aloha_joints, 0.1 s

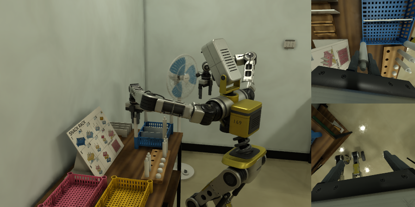R joints -21 133 28 113 -53 76 -143, 376 -279 244, 0 0 -100, 0 -100 0, 110. L joints 112 48 -111 84 -75 88 -41, 500 290 181, 0 0 -100, -96 -28 0, 22. Torso joints 326. Base. Camera -749 1470 867, 64 -70 -32, -74 -67 -1
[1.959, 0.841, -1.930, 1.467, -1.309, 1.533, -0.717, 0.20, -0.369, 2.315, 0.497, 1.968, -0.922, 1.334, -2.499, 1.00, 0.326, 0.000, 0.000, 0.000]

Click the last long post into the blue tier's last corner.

[1.962, 0.844, -1.928, 1.477, -1.310, 1.535, -0.710, 0.42, -0.366, 2.315, 0.498, 1.967, -0.921, 1.337, -2.500, 1.00, 0.326, 0.000, 0.000, 0.000]
